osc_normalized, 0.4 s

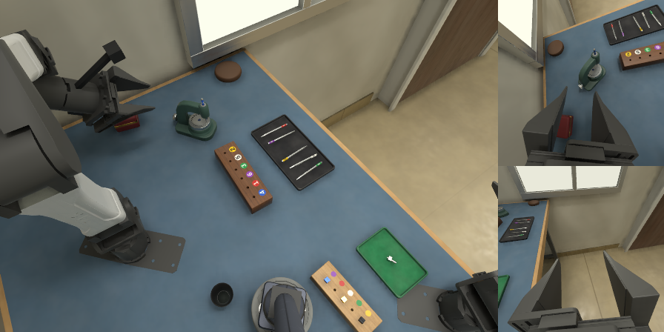R 281 -368 879, 78 52 -34, 60 -78 18, 75. L 318 328 903, 55 -47 -69, -83 -41 -39, 46. Camera -71 34 1349, 51 11 -85, 20 -98 -1

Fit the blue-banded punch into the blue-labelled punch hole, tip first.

[0.000, 0.000, 0.000, 0.000, 0.000, 0.000, -1.00, 0.032, -0.235, 0.074, 0.606, 0.092, -0.284, 0.07]
